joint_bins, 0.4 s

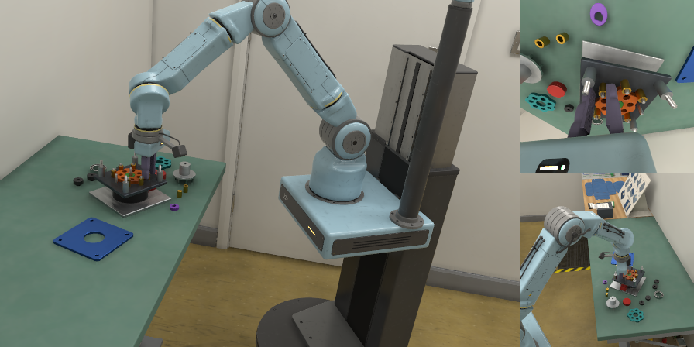R joints 3 36 11 94 -25 59 34, 599 42 74, 0 0 -100, 61 79 0, 18. Torso joints 474. Base. Camera 825 1254 692, -35 -83 -44, -93 34 11

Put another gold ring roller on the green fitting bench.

128 128 128 128 128 128 128 29 128 128 128 128
